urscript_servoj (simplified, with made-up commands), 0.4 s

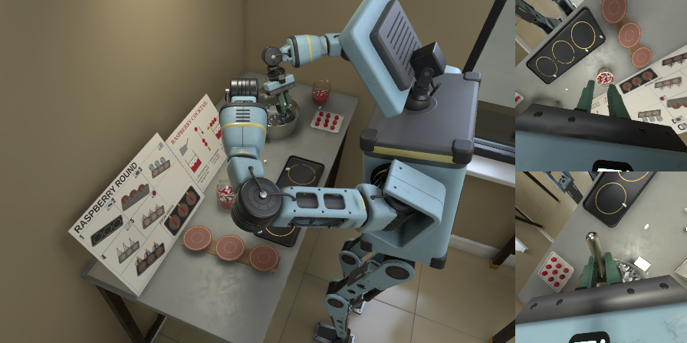R joints 104 40 -98 76 -61 97 -105, 469 -246 1029, -44 22 -87, 60 79 -10, 15. L joints 117 39 -83 102 105 -103 20, 438 181 1187, 0 -1 -100, 71 70 0, 25. Torso joints 499. Base. Camera 81 900 1970, 27 -62 -74, -91 -42 1
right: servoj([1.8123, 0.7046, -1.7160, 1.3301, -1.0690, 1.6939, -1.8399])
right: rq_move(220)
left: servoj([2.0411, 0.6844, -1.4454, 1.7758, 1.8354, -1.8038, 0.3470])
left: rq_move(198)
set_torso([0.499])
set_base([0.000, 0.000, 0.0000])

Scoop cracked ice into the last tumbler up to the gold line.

right: servoj([1.7496, 0.6806, -1.7190, 1.2359, -1.0375, 1.6926, -1.9190])
right: rq_move(255)
left: servoj([2.0422, 0.6849, -1.4447, 1.7766, 1.8360, -1.8045, 0.3476])
set_base([0.000, 0.000, 0.0001])
